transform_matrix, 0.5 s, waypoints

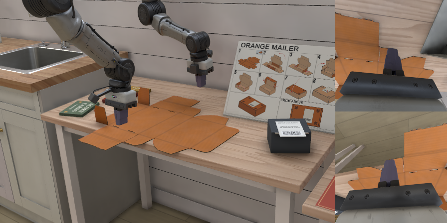R 98 -368 885, -4 -8 -100, -90 43 0, 0. L 295 47 884, 4 8 -100, 90 -43 0, 0. Base. Camera 572 -1533 1395, -24 90 -36, 97 24 -6
right matrix: -0.427 -0.904 -0.036 0.098 -0.900 0.428 -0.079 -0.368 0.087 -0.001 -0.996 0.885; gripper: 0.000
left matrix: 0.432 0.901 0.040 0.295 0.897 -0.434 0.081 0.047 0.090 0.001 -0.996 0.884; gripper: 0.000
base: 0.000 0.000 0.000

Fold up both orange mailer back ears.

right matrix: -0.427 -0.904 -0.036 0.099 -0.900 0.428 -0.080 -0.367 0.088 -0.001 -0.996 0.845
left matrix: 0.434 0.900 0.041 0.296 0.896 -0.436 0.081 0.048 0.091 0.002 -0.996 0.844
